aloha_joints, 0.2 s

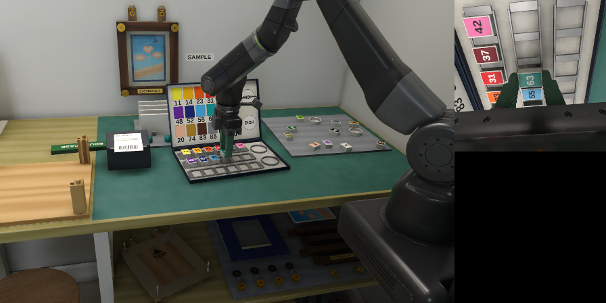R joints -39 57 76 0 48 122, 541 302 840, 0 0 -100, -99 -11 0, 33. Torso joints 487. Base. Camera -512 598 1382, 86 -25 -45, -25 -97 5
[-0.675, 0.992, 1.323, -0.002, 0.831, 2.136, 0.30, 0.487, 0.000, 0.000, 0.000]

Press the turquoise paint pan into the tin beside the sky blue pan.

[-0.673, 1.008, 1.322, -0.002, 0.815, 2.134, 0.01, 0.487, 0.000, 0.000, 0.000]
